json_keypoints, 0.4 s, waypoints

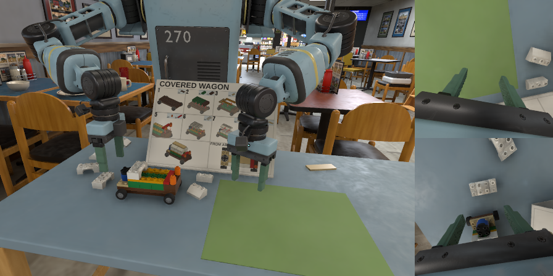R 458 -171 85, 0 0 -100, -100 6 0, 79. L 490 201 67, 1 0 -100, -55 -83 0, 65. Base. Camera 1044 137 401, -92 -7 -37, -9 100 2
{"right": {"points": [458.3, -171.5, 205.1, 507.8, -173.9, 85.0, 408.5, -168.2, 85.2]}, "left": {"points": [489.4, 200.8, 187.4, 466.8, 165.1, 67.2, 514.1, 236.2, 67.5]}, "base": [0.0, 0.0, 0.000]}

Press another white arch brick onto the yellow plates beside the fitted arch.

{"right": {"points": [449.6, -210.6, 169.1, 499.1, -213.2, 49.0, 399.9, -206.8, 49.2]}, "left": {"points": [488.5, 200.2, 187.0, 465.9, 164.5, 66.9, 513.2, 235.5, 67.2]}}
